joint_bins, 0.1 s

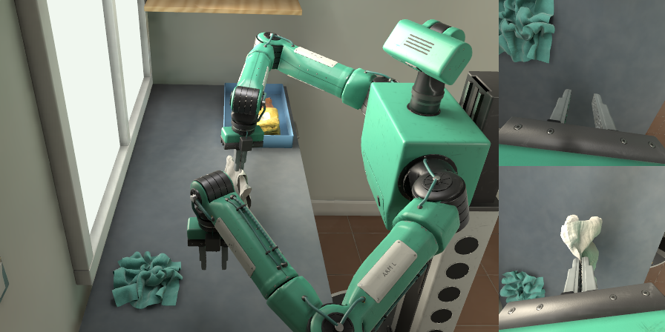R joints 101 35 -93 116 -84 88 -25, 505 -100 972, 8 1 -100, -96 -27 -8, 3. L joints 69 46 -57 106 81 -111 -35, 567 257 939, -1 1 -100, -100 0 1, 35. Torso joints 557. Base. Camera 542 1113 1782, -5 -83 -55, -100 3 3

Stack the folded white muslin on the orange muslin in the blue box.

129 139 129 136 128 129 130 9 128 128 128 128 128 128 128 82 128 128 128 128
